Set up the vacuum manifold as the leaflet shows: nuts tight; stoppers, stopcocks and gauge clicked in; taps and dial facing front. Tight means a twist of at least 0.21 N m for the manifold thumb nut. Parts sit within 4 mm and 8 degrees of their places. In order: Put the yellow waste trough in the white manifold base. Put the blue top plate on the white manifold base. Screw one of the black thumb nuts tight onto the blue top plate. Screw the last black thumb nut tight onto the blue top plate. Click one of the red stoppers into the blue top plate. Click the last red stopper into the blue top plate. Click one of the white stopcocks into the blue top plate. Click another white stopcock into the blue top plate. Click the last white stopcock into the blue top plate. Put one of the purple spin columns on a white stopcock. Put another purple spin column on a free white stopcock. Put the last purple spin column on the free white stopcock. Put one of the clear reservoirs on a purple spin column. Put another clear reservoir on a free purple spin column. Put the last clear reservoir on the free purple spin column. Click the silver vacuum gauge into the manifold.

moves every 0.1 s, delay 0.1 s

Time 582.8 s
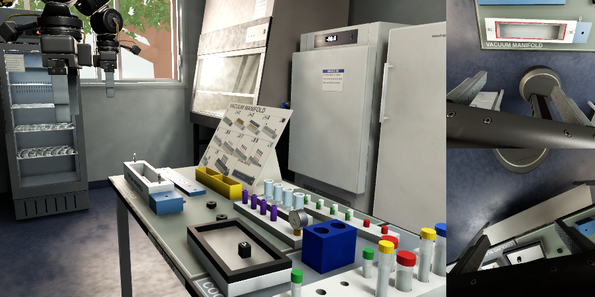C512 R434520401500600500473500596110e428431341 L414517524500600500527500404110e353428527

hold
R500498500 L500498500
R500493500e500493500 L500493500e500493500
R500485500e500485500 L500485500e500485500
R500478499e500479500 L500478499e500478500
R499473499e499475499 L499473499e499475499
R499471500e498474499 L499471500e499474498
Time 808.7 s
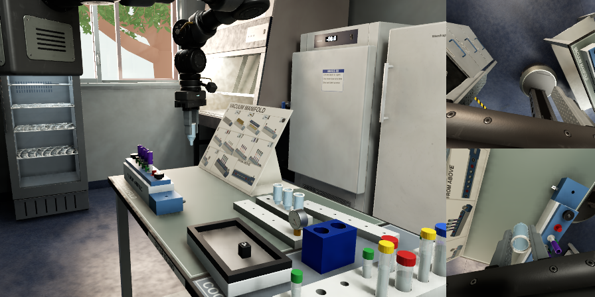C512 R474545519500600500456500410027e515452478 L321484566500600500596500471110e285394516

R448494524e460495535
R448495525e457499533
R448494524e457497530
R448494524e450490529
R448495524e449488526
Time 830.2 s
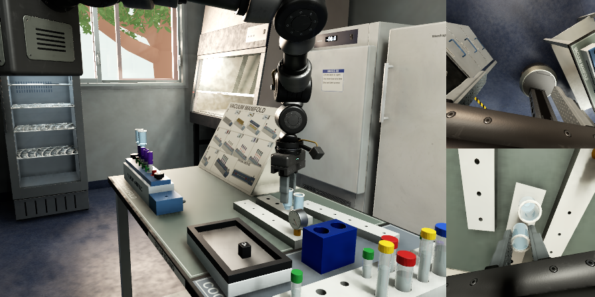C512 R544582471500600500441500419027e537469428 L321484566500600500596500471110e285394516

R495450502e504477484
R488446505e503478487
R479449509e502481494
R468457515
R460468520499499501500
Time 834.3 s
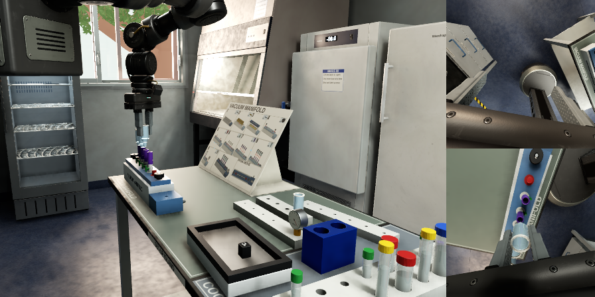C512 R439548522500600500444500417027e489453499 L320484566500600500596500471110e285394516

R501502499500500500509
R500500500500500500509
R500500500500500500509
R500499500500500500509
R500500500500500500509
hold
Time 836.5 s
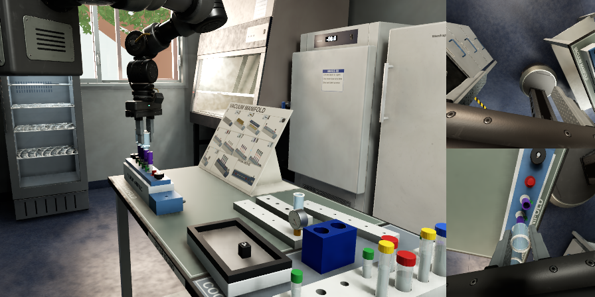C512 R440553522500600500444500417028e489458499 L320484566500600500596500471110e285394516

hold
hold
hold
hold
R500494499
R501483499
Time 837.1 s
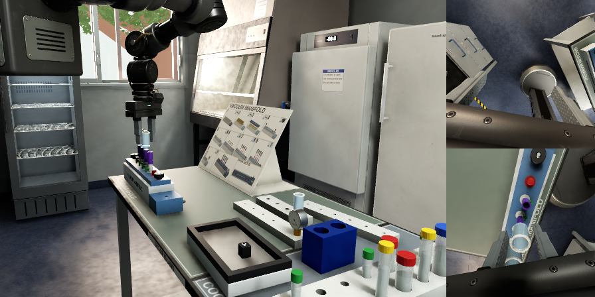C512 R440553522500600500444500417042e489458499 L320484566500600500596500471110e285394516

R505470497
R512462493e511463491
R525469486e520462484
R539487478e534477475
R549504473e542497469
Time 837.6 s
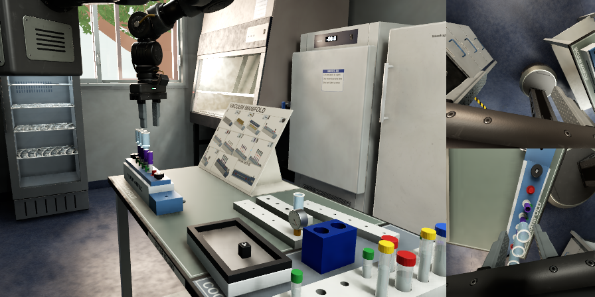C512 R446539518500600500444500417042e494445496 L320484566500600500596500471110e285394516

R553511471
R553512471
R551511471
R550510471
R550510471e536506453
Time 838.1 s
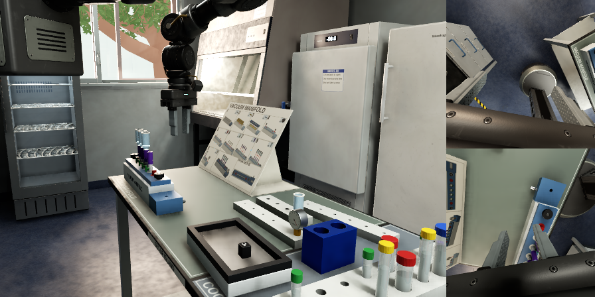C512 R471544504500600500444500417042e515447478 L321484566500600500596500471110e285394516

R551511471e533504451
R551511471
R552511471500500500504
R552511471
R552511471
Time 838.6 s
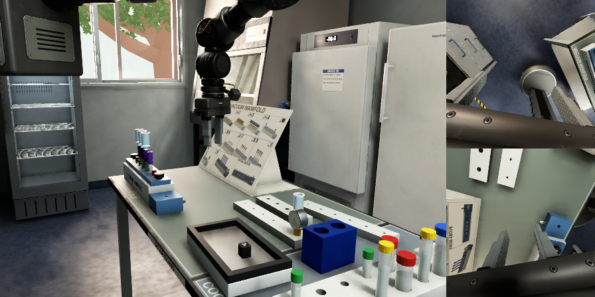C512 R496550490499600500444500417045e531450453 L321484566500600500596500471110e285394516

R550510471500500499497
R550510472
R551510472
R551511471
R551511471
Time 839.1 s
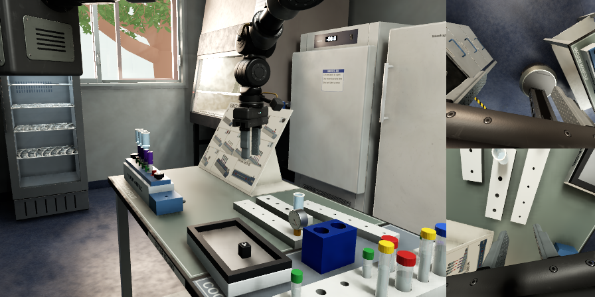C512 R522555476500600500444500417043e538455428 L320484566500600500596500471110e285394516

R550512472
R549513473
R543519476500500500504
R533527482
R521531488
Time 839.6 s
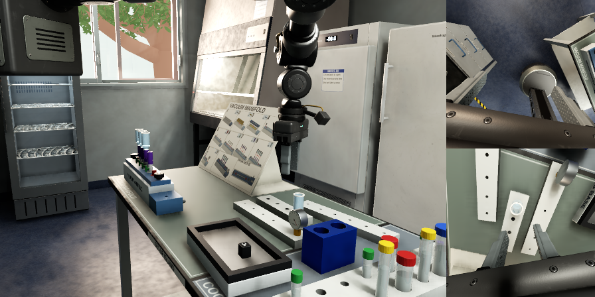C512 R545562463499600500444500417043e539458413 L321483566500600500596500471110e285394516

R510526495500500499500
R503517499500500499504
R500508500500500499504
R499502500500500500504
R499499500501500500497
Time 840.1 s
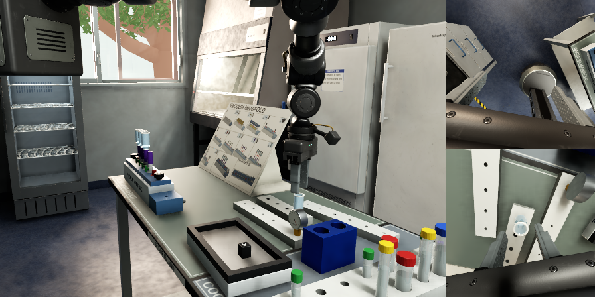C512 R549572461500600499444500417047e538462416 L321484566500600500596500471110e285394516

hold
hold
hold
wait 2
R500507500
R501515500e499509505
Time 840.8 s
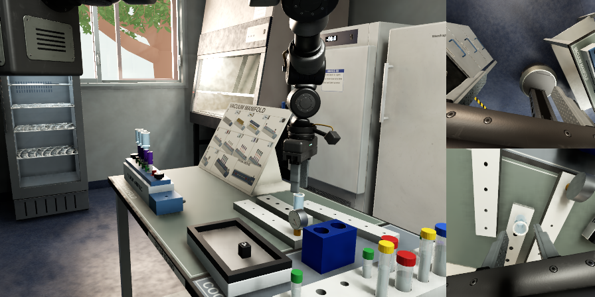C512 R549572461500600500444500417044e538462415 L321484566500600500596500471110e285394516

R501521500e499513508
R500522500e499514509
R500519500
R499515500
R500509499
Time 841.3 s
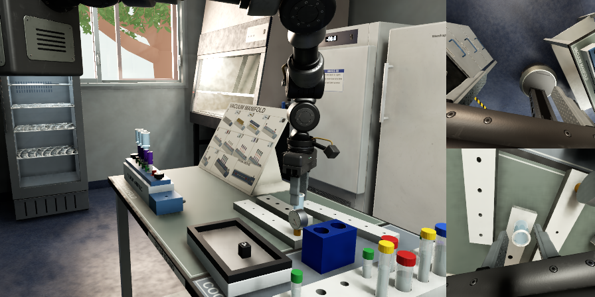C512 R549581461500600500445500417044e538467419 L321484566500600500596500471110e285394516

hold
hold
R500500500500500500475
hold
hold
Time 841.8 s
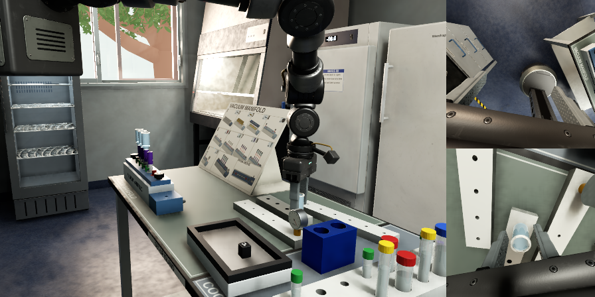C512 R549583461500600500444500417041e538468420 L321484566500600500596500471110e285394516

hold
hold
hold
R500488500
R500475500
R498459501
